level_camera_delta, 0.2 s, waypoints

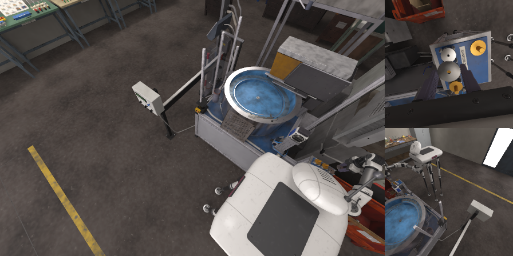R 1123 1093 232, -1 100 -1, -65 -1 -76, 45. Base. Camera 1235, -1 88 47, 100 1 0

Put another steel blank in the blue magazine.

R503534496500500499490 B500500500
